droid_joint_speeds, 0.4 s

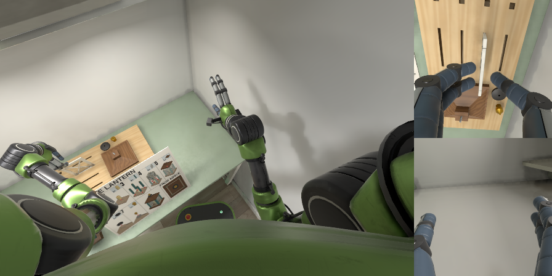R joints -15 -14 140 0 -80 0, 529 -100 445, 96 25 -7, 7 2 100, 126, tips 0 -75 146, 12 74 147, -12 74 147. L joints 52 17 84 17 -64 152, 445 638 186, -1 0 -100, 89 45 0, 20, tips 0 19 145, 12 -18 147, -12 -18 146. Torso joints 793. Base. Head -8 64. Camera 94 -7 977, 43 -6 -90, -14 -99 0

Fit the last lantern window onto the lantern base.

[0.00, 0.00, 0.00, 0.00, 0.00, 0.00, 0.00, 0.000, 0.000, 0.000, 0.000, 0.000, 0.000, 0.000, 0.000, 0.000, 0.00, 0.00, -0.14, 0.02, 0.14, -0.05, 0.84, 0.000, 0.000, 0.000, 0.000, 0.000, 0.000, 0.000, 0.000, 0.000, 0.000, 0.000, 0.000, 0.000, 0.00, 0.00]
